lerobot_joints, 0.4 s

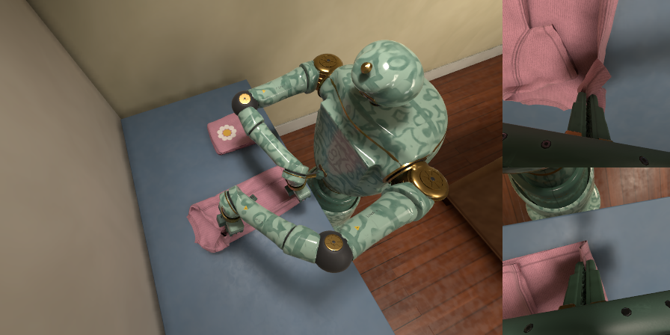R joints 98 5 -106 113 111 -79 126, 294 53 67, -18 11 -98, -5 99 12, 3. L joints 106 14 -109 77 111 -85 90, 600 75 116, 22 6 -97, -3 100 5, 4. Torso joints 271. Base. Camera 584 297 971, -16 -43 -89, -92 39 -2
{"right_j1.pos": 97.5, "right_j2.pos": 5.0, "right_j3.pos": -106.5, "right_j4.pos": 113.0, "right_j5.pos": 111.3, "right_j6.pos": -78.8, "right_j7.pos": 125.8, "right_grip.pos": 2, "left_j1.pos": 106.2, "left_j2.pos": 14.3, "left_j3.pos": -108.9, "left_j4.pos": 77.3, "left_j5.pos": 110.9, "left_j6.pos": -84.9, "left_j7.pos": 90.5, "left_grip.pos": 3, "t1.pos": 271.2, "forward.pos": 0.0, "left.pos": 0.0, "turn_left.pos": 0.0}

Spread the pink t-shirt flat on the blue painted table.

{"right_j1.pos": 96.1, "right_j2.pos": 11.6, "right_j3.pos": -106.7, "right_j4.pos": 118.2, "right_j5.pos": 106.7, "right_j6.pos": -76.5, "right_j7.pos": 124.1, "right_grip.pos": 0, "left_j1.pos": 104.4, "left_j2.pos": 7.8, "left_j3.pos": -108.5, "left_j4.pos": 72.8, "left_j5.pos": 108.0, "left_j6.pos": -82.6, "left_j7.pos": 81.6, "left_grip.pos": 5, "t1.pos": 271.6, "forward.pos": 0.2, "left.pos": 0.0, "turn_left.pos": 0.0}
